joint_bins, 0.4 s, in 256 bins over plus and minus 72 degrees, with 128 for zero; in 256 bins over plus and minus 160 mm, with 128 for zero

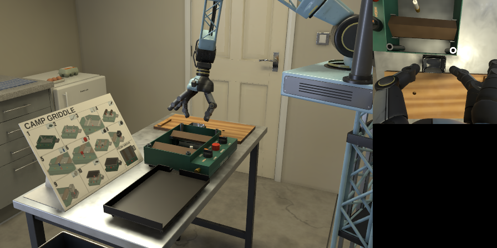R joints -32 52 -29 112 -114 -41 114, 636 164 125, -6 25 -97, 94 35 3, 72, tips 0 -49 176, 30 123 158, 0 47 178, -30 123 158. Torso joints 700. Base. Camera -452 1228 611, 70 -64 -33, -68 -74 -1

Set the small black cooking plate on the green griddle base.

127 126 129 131 130 130 126 121 128 128 128 128 128 127 128 128 128 128 128 128 128 128 128 128
